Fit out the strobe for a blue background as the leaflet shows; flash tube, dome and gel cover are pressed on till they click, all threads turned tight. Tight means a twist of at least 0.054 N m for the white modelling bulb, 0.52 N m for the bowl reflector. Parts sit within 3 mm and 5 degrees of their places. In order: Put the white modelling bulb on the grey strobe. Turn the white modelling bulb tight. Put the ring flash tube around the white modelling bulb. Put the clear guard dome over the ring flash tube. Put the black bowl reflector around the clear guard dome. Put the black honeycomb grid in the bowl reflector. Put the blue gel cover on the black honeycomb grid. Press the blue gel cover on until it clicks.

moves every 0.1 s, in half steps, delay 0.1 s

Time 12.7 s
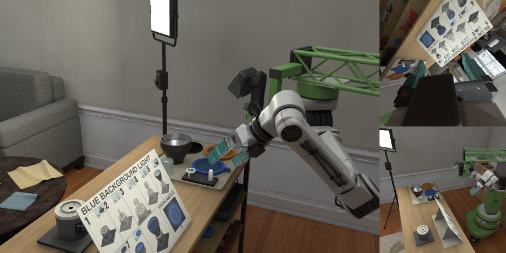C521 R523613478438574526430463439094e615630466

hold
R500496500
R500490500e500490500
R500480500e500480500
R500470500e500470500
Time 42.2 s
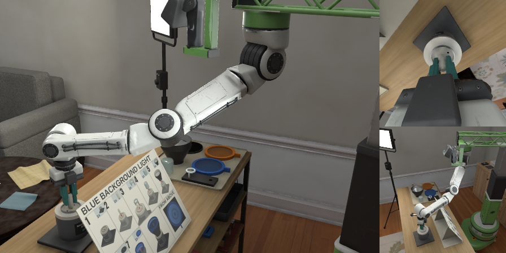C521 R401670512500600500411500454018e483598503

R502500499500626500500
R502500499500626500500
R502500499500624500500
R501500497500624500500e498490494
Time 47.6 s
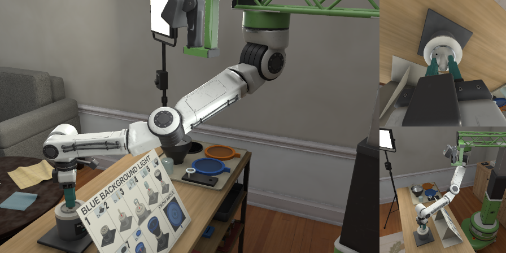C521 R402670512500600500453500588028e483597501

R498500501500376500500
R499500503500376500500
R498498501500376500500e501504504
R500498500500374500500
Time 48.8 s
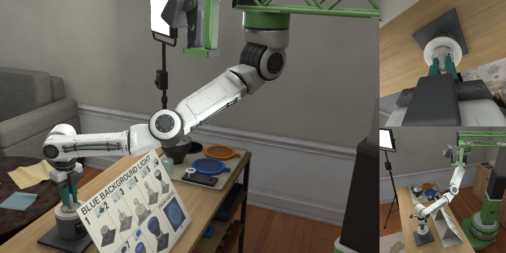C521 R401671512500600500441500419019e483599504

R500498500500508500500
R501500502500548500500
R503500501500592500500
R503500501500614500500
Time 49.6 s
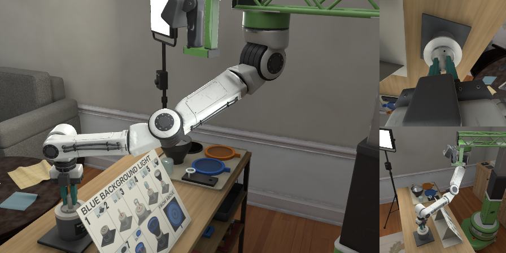C521 R401671512500600500400500504018e483598502

R504500499500622500500
R503500498500622500500
R503500498500620500500
R503500498500620500500e497490492
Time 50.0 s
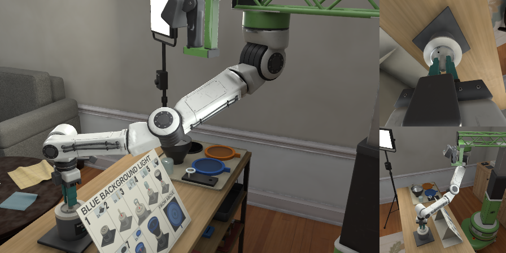C521 R401671512500600500448500585018e483597501

R503500498500620500500
R502500496500620500500
R501500497499620498500
R501500497500620500500
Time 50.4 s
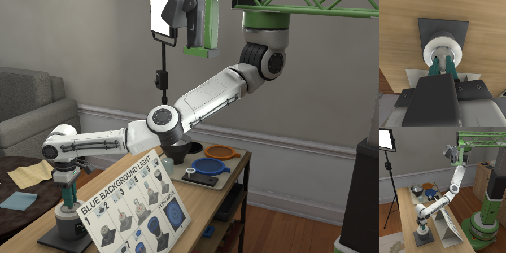C521 R401671511500600500521500598018e482595500

R501500497500620500500
R501500497500620500500e498490497
R501500497500620500500
R499500498500620500500
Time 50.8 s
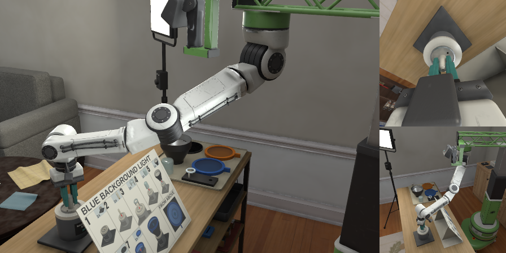C521 R401671511500600500592500538018e481593500

R499500498500620500500
R500500500500620500500
R500500500500620500500
R500500500500620500500e498490497
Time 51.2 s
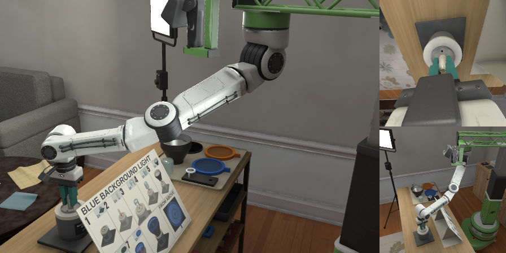C521 R401671511500600500593500464018e481593501

R500500500500616500500
R500500500500588500500
R500500500500558500500
R500500500500534500500
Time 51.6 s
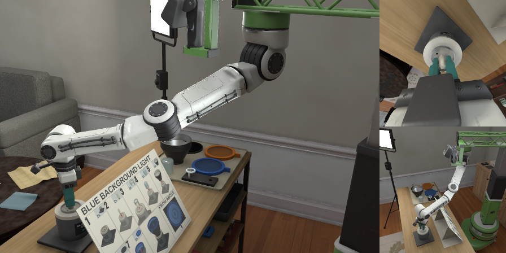C521 R401671511500600500542500409019e480592500

R503500501500520500500
R503500501500510500500
hold
hold
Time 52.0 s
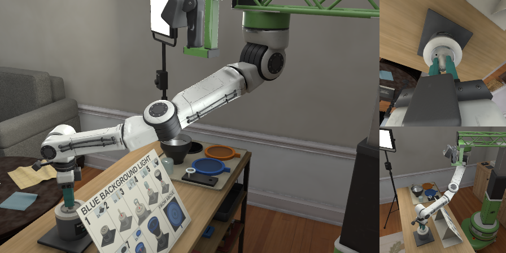C521 R401671511500600500525500403018e480592500

R502500499500500500512
hold
hold
hold
hold
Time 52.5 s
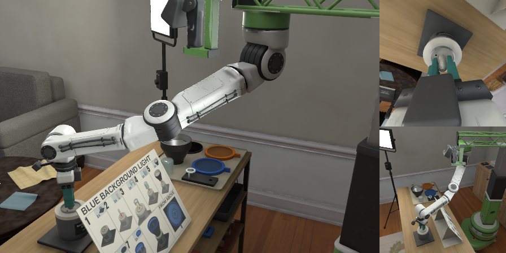C521 R401671511500600500525500403030e480592500

R499498503
hold
hold
hold
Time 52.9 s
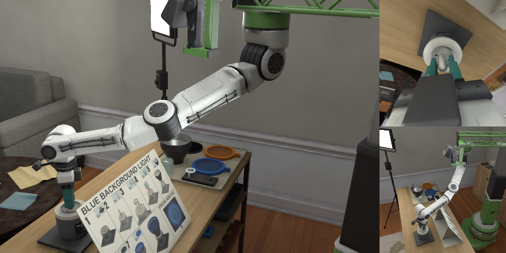C521 R401671511500600500525500403030e480592500

R502476499
R501448502500500500536
R502420518500500507500
R504410538500500514500e522482450
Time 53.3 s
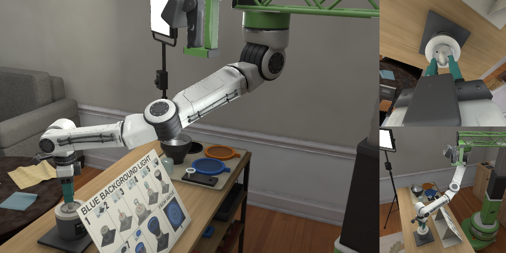C521 R401662513498600500525500403030e482590495

R507422558499500527500e534494443
R510444573499500539500
R516458585501502545500
R525458599502502547500
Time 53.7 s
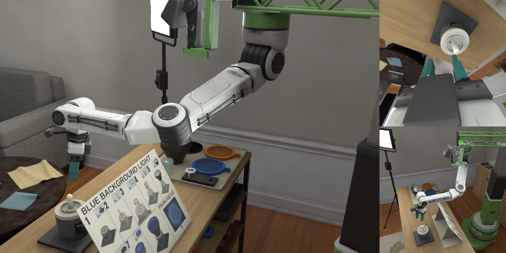C521 R403649527473596499524506403054e490591485

R536462608502502539500
R549470614506502523500
R558480613509502506500
R564490611509504499500
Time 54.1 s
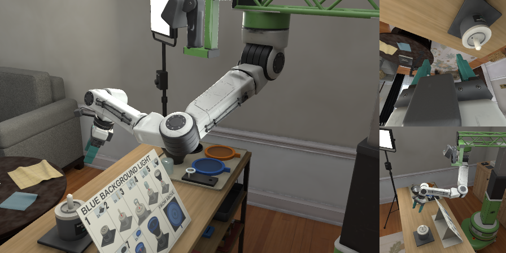C521 R412642550455589503521514403066e493596485

R569498608511504498500
R576504603509504496500
R581510600511504495500
R585516595511504495500
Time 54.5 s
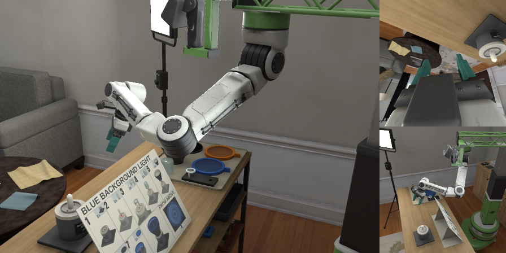C521 R428643572458590511519520404066e491602492

R589524590508504494500
R593530585508504494500
R595534581508504494500
R595538574510504493500
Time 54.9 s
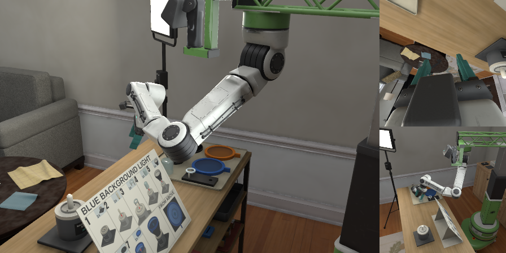C521 R444648588461590517517525405066e491608499

R597542570509504492500
R600548563509504492500
R602552559507502493500
R602556552504502495500
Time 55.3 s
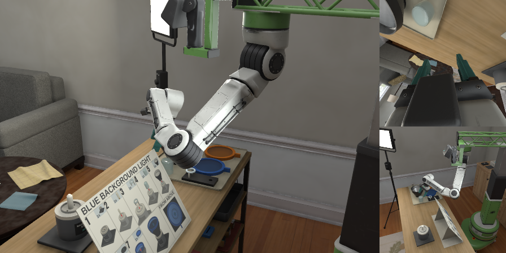C521 R465657602466591523516530406066e496617506

R599562545495502496500
R598566536478498503500e517538573
R596568525463494510500e513538599
R594570519457492514500
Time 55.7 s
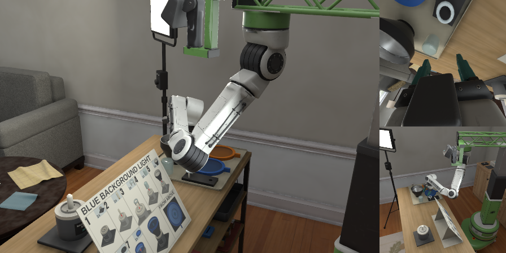C521 R488672611465593511518518403066e501627522

R582568511460492512500
R562560507476494507500
R538542503489498502500
R517520501
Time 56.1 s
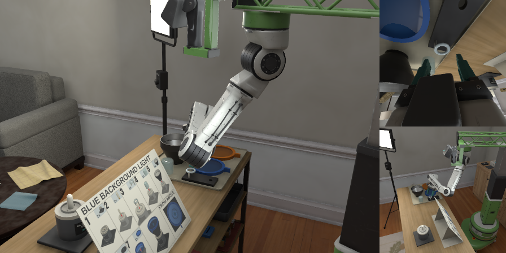C521 R501685613459591492521500402066e506632536

hold
hold
R496512501
R492526498500502500500
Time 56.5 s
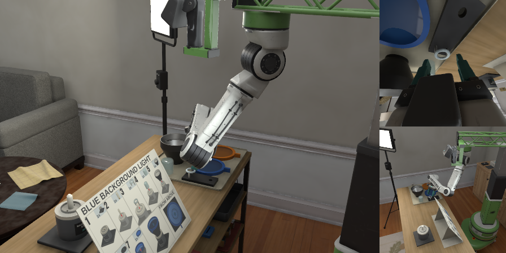C521 R502686613459591492521500402066e506633536

R492534498
R491532497
R494528499
R494520499500500500460
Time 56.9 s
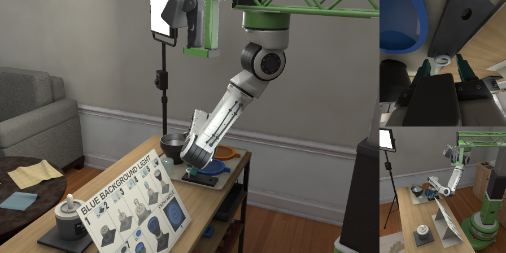C521 R500693613459591492520500402066e506633535

R497510499499500498460
R500502500500502500460
hold
R500498500500500500460
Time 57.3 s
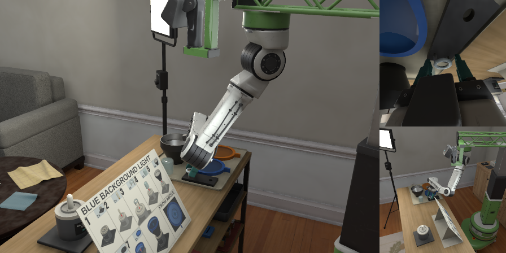C521 R500694613459591492519500402050e506633535

R500500500500500500460
R500500500500500500490
R500500500500500500490
R500498500500500500490
R500490500e506502498
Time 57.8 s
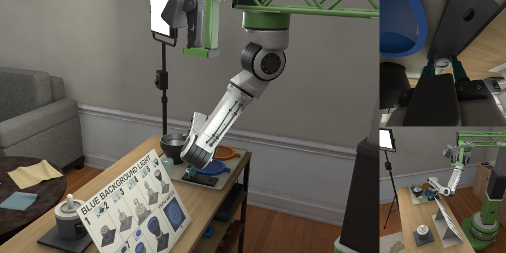C521 R499694613459591492519500402044e506633535

R500480500
R500468500
R500458500
R500456500
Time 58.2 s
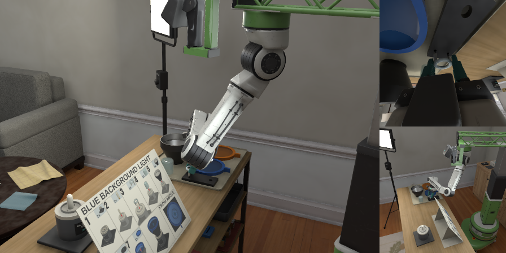C521 R499689613459591492519500402044e506632535

R500462500
R499478498
hold
R502498499
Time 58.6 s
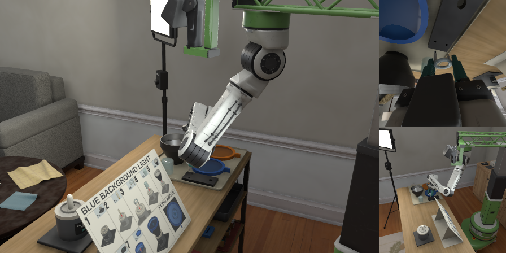C521 R499683612459591492519500402044e504631535

hold
hold
R481474496
R457448493
R430434484
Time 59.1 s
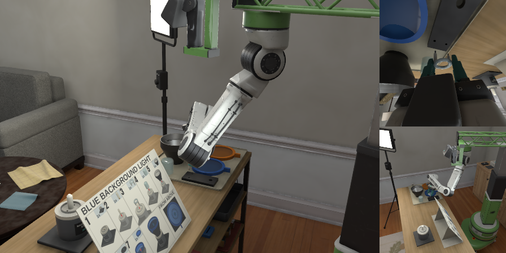C521 R498681612459591492519500402044e503631535

R416438474500498500500e465472473
R404442468e467468464
R404448463e467466462
R403452459
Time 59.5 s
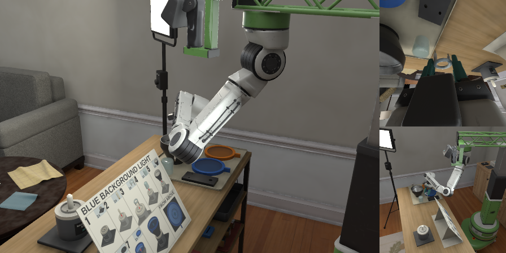C521 R479667607459591492520500402044e494623528

R403456452500498500500
R402458447
R405462443
R409466438
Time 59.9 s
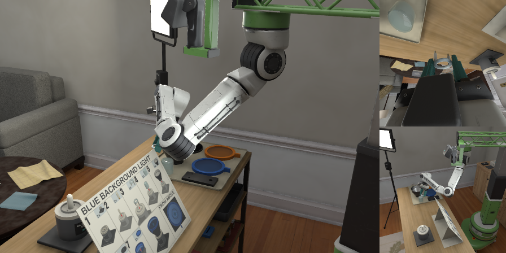C521 R461659598459591491521500402044e490617520

R411468434500498500500
R412470429
R415472427e501474451
R419476422
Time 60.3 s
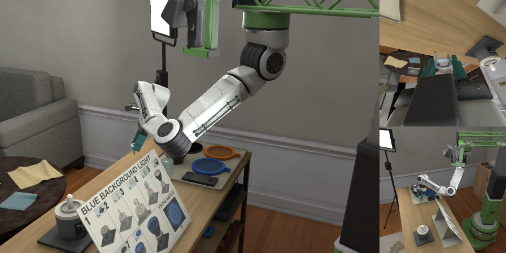C521 R440652582460591491522500402044e487608507

R423480417
R426482410500498500500
R429484408
R434488407
